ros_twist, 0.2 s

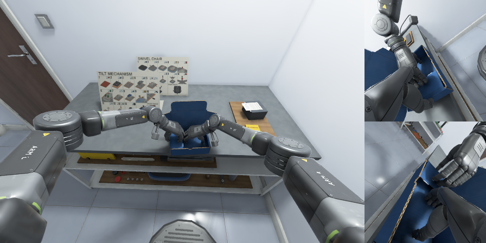R 560 -29 777, 17 2 -98, -1 100 2, 79, tips 16 -6 123, 21 91 125, 4 85 125, -13 86 122, -27 88 109. L 523 81 834, 7 9 -99, -15 99 8, 43, tips 15 -17 124, 21 -75 125, 4 -76 126, -12 -76 122, -27 -78 109. Base. Head 4 45. Camera 76 6 1440, 70 4 -72, 6 -100 0

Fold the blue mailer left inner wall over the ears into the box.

right_twist: {linear: {x: 0.002, y: -0.002, z: -0.001}, angular: {x: 0.00, y: 0.00, z: 0.00}}
right_gripper: {position: 0.064}
right_thumb: {thumb_x: -0.002, thumb_y: 0.027, thumb_z: 0.004}
right_index: {index_x: -0.002, index_y: -0.013, index_z: 0.004}
right_middle: {middle_x: 0.000, middle_y: 0.000, middle_z: 0.000}
right_ring: {ring_x: 0.000, ring_y: 0.000, ring_z: 0.000}
right_little: {little_x: 0.000, little_y: 0.000, little_z: 0.000}
left_twist: {linear: {x: 0.000, y: 0.009, z: -0.027}, angular: {x: 0.40, y: 0.07, z: 0.01}}
left_gripper: {position: 0.043}
left_thumb: {thumb_x: 0.000, thumb_y: 0.000, thumb_z: 0.000}
left_index: {index_x: -0.001, index_y: -0.005, index_z: -0.002}
left_middle: {middle_x: 0.000, middle_y: 0.000, middle_z: 0.000}
left_ring: {ring_x: 0.000, ring_y: 0.000, ring_z: 0.000}
left_little: {little_x: 0.000, little_y: 0.000, little_z: 0.000}
cmd_vel: {linear: {x: 0.000, y: 0.000}, angular: {z: 0.00}}
head: {pan: 0.00, tilt: 0.00}
